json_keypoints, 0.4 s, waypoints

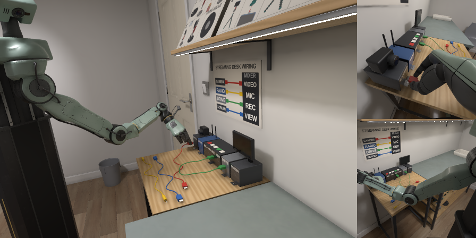R 412 612 53, 34 33 -88, 66 -75 -3, 7, tips 20 37 148, 21 73 150, 8 54 76, -13 51 68. Base. Camera 939 -498 504, -45 86 -24, 89 44 -10
{"arm": {"points": [371.7, 572.1, 158.6, 402.9, 621.8, 53.1, 421.0, 601.4, 52.3], "thumb": [19.9, 37.0, 148.2], "index": [21.2, 72.5, 150.1], "middle": [8.3, 54.1, 76.0], "ring": [-13.3, 51.2, 67.7]}, "base": [0.0, 0.0, 0.000]}

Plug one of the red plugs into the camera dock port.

{"arm": {"points": [375.1, 573.6, 160.0, 408.7, 620.6, 54.3, 422.0, 605.6, 53.8], "thumb": [21.3, 43.7, 146.4], "index": [22.1, 66.2, 148.4], "middle": [8.2, 53.1, 76.9], "ring": [-13.3, 51.2, 68.9]}, "base": [-0.1, 0.0, 0.001]}
